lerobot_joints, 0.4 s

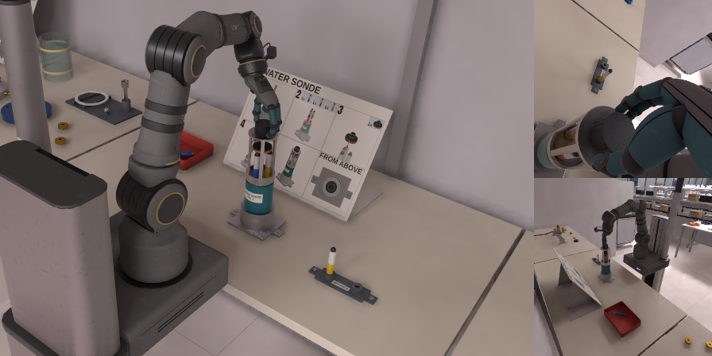R joints 7 9 22 95 -27 95 129, 414 2 274, 5 11 -99, -36 -92 -12, 49, tips 13 9 104, 20 70 105, 6 71 105. Torso joints 589. Base. Camera -592 -670 889, 71 46 -53, 58 -81 7
{"j1.pos": 7.2, "j2.pos": 9.0, "j3.pos": 21.9, "j4.pos": 95.3, "j5.pos": -27.3, "j6.pos": 95.0, "j7.pos": 128.7, "grip.pos": 61, "thumb_x.pos": 12.7, "thumb_y.pos": 8.9, "thumb_z.pos": 104.5, "index_x.pos": 20.1, "index_y.pos": 69.9, "index_z.pos": 105.5, "middle_x.pos": 5.6, "middle_y.pos": 70.9, "middle_z.pos": 105.5, "t1.pos": 589.4, "forward.pos": 0.0, "left.pos": 0.0, "turn_left.pos": 0.0}

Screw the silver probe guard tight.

{"j1.pos": 8.7, "j2.pos": -9.5, "j3.pos": 18.7, "j4.pos": 114.4, "j5.pos": -27.4, "j6.pos": 63.7, "j7.pos": 75.7, "grip.pos": 59, "thumb_x.pos": 12.7, "thumb_y.pos": 8.7, "thumb_z.pos": 104.5, "index_x.pos": 20.1, "index_y.pos": 70.8, "index_z.pos": 105.4, "middle_x.pos": 5.6, "middle_y.pos": 69.6, "middle_z.pos": 105.0, "t1.pos": 589.4, "forward.pos": 0.2, "left.pos": 0.0, "turn_left.pos": 0.0}
